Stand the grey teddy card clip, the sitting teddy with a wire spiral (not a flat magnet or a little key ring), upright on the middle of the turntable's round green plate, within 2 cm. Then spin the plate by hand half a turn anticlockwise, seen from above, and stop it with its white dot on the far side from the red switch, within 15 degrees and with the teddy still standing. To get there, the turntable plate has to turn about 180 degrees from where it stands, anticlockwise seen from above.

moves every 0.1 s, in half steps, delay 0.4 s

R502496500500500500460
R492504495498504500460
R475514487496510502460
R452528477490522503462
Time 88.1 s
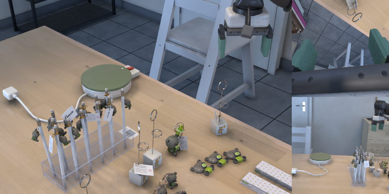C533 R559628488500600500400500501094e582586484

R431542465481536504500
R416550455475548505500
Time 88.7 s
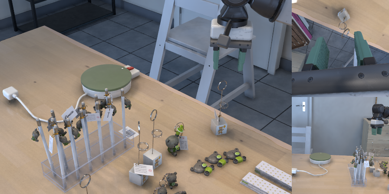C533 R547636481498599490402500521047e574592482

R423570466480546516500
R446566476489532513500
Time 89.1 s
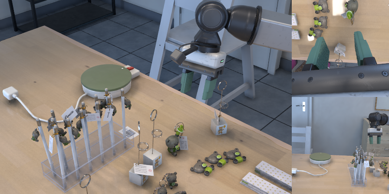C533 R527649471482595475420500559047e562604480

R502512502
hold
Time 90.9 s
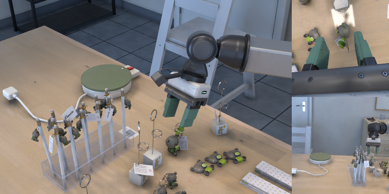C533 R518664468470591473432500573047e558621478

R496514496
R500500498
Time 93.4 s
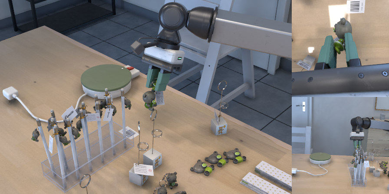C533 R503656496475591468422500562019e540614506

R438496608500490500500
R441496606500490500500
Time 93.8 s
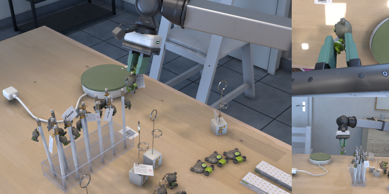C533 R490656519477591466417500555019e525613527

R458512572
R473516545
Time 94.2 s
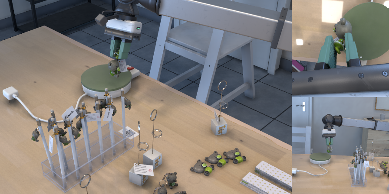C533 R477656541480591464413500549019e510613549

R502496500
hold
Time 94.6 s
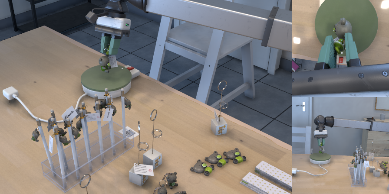C533 R470659552481591464412500548019e503616560

hold
hold
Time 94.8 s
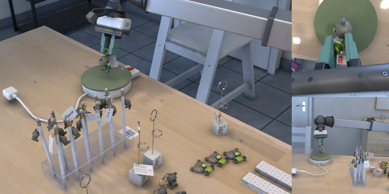C533 R470659552481591464412500548019e503616560

hold
R502506500
R502516500
R502520500
R504516500
R504514502
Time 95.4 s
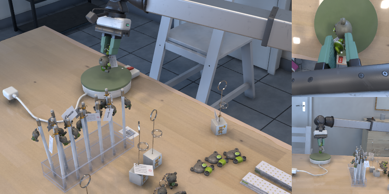C533 R470659552481591464412500548019e503616560

R502510502500498500540
R500504502500498500540
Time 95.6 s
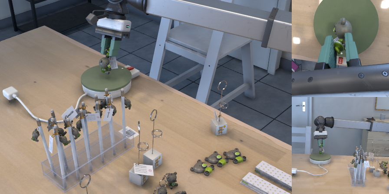C533 R470661552481591464412500548019e503618560

R500498500500500502540
R502498500500502502535
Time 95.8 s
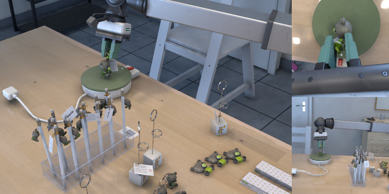C533 R470664552481591464412500548019e503620560

R502496500500500500500
hold
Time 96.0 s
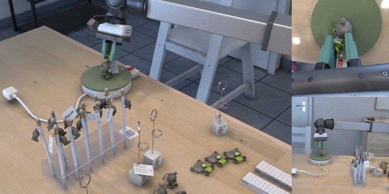C533 R470665552481591464412500548019e503621560

hold
hold
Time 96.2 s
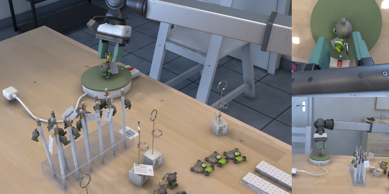C533 R470665552481591464412500547058e503621560

R497498492511500495500
R492500481521500488500
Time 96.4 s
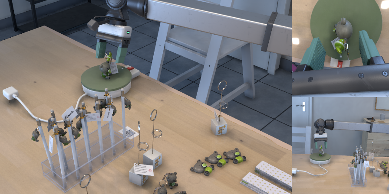C533 R470666552480591464412500548062e503622560

R483502466534500481500
R480502460543500478500
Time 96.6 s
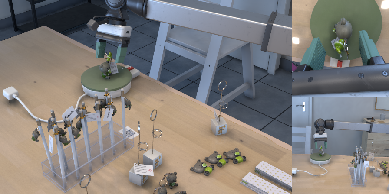C533 R470665552481591464412500547062e503621560

R477502455547502475500
R476502457549502473500
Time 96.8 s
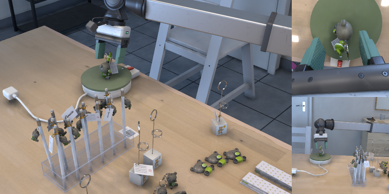C533 R470666551483593469412500547062e502621558

R475506467543500476500
R476508483536500480460
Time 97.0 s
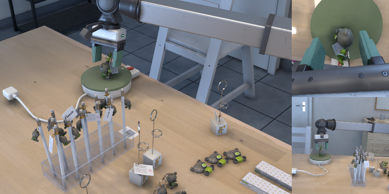C533 R468666547490598482412500547062e498620550

R480512500528500485460
R481514508519500490460
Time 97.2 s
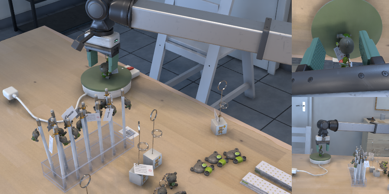C533 R465667543499600499412500548062e492619539

R486514517513500493500
R488514517509500495468
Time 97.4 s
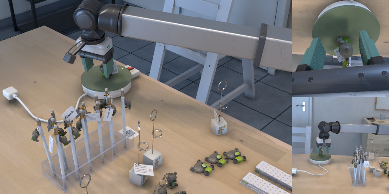C533 R462668540507599514412500548062e485620528

R492518515506500497500
R497522514504500498500
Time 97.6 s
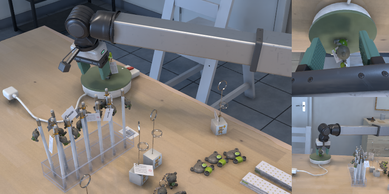C533 R460670540513596523412500548048e479622523

R501524510
R503520508
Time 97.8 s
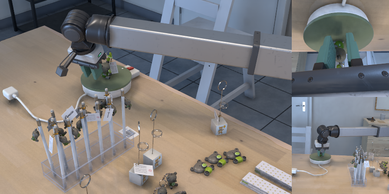C533 R458672541515595527412500548022e476625522

R504510504500500500500
hold
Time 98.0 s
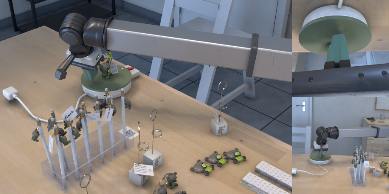C533 R457674543516594529412500548000e475627522

hold
R504502500500492500500
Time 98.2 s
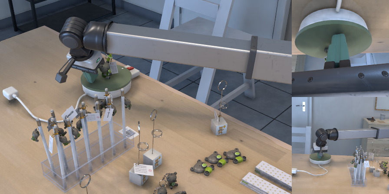C533 R457677544516594530412500548000e474630523

R509500495500480500500
R515500490502468500500
R521500488502460500500
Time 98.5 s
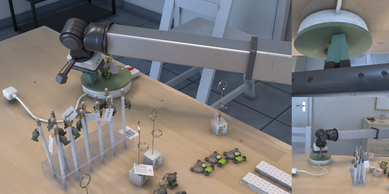C533 R458678544516594530412500548000e474631523

R526502487500454498500
R527502489500452498500
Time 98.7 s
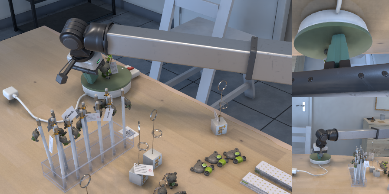C533 R458678544515594530411500546000e475631523

R527502493500450500500
R529502495500450500500
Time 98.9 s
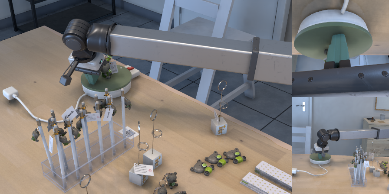C533 R459678542512594532407499536000e478631521

R530502497502450500500
R530502501502450500500
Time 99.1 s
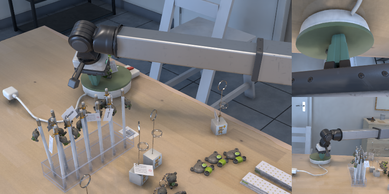C533 R461678541507594533402500521000e482631519

R530502503500450500500
R527502507500450500500
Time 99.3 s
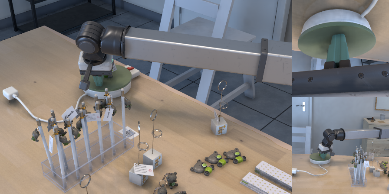C533 R463678540501594534400500503000e488631517

R527502509500450500500
R527502513500450500500
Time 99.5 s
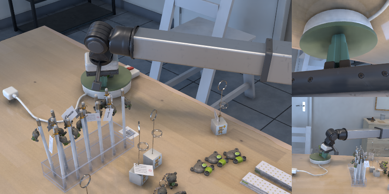C533 R466678539495594534401500485000e494632517

R525502515500450500500
R522502516500448500500
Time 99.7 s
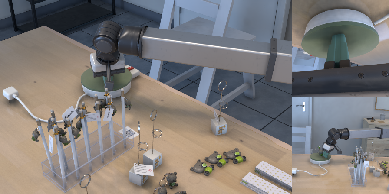C533 R469677540489594532405500468000e499632518

R520502520500448500500
R520502522500450500500
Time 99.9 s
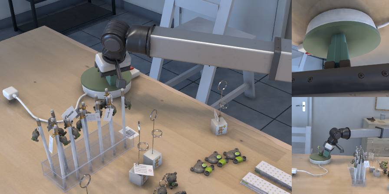C533 R472677541483594530413500451000e504632519

R516502524500450500500
R513502526500450500500
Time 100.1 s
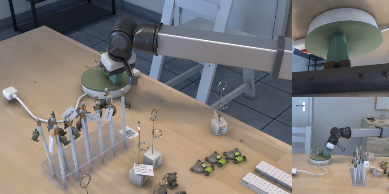C533 R474677542478594527423500436000e509632522

R509502527500450498500
R505502525500450498500
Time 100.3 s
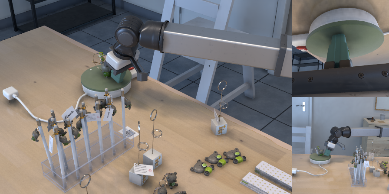C533 R476677544473594522436500423000e513632526

R503502526500450500500
R501502528500450500500
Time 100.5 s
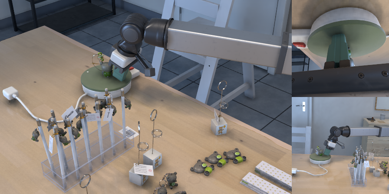C533 R477677546470594517451500413000e516632530

R497502528500450500500
R493502525500450500500
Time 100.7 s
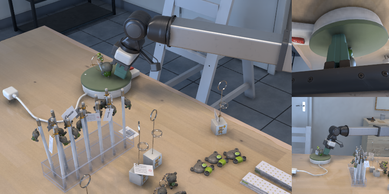C533 R478677549468594512467500406000e518632535

R489502525500452500500
R490502521500454500500
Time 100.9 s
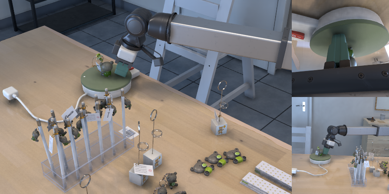C533 R478677552466594506484500401000e519632540

R490502515500462500500
R493502511500474500500
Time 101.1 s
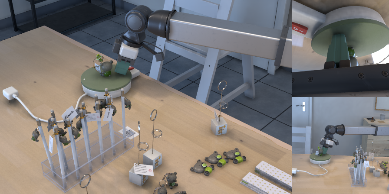C533 R478677555466594500502500400000e518632546

R495502508500486500500
hold
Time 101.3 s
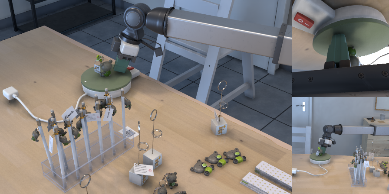C533 R477677557466594494520500402000e517632551

R502502500
hold
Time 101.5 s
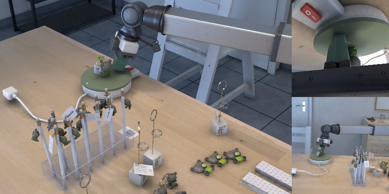C533 R475677559467594489534500406000e515632554

R504498500
R506482503501500494500
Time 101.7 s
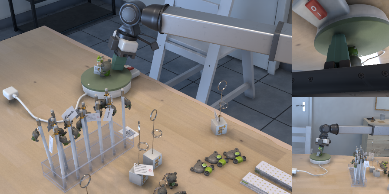C533 R475677560468594487539500408000e513632556

R510460505503500488540
R515428506508500481540
